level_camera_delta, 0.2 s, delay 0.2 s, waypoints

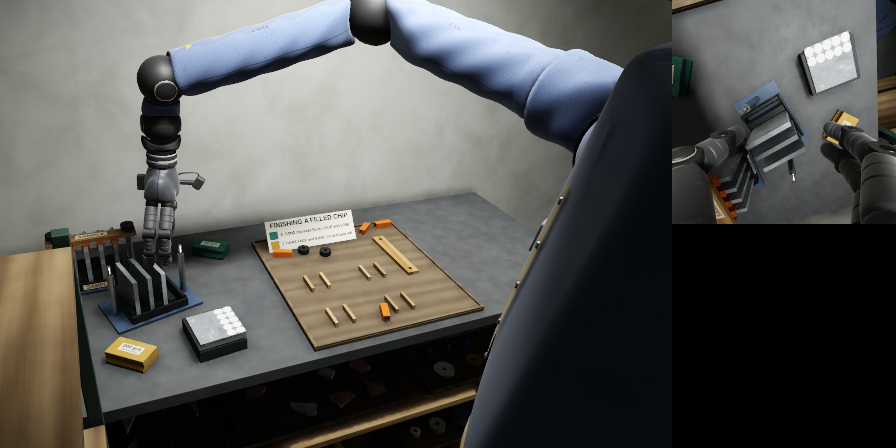R -339 626 1072, -5 100 -6, 10 -6 -99, 101, tips 0 -63 177, 15 61 178, -15 61 178. Camera 1654, 3 46 89, 100 -5 0

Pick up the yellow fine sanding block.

R480510390486424516501t500499500i500500500m500500500
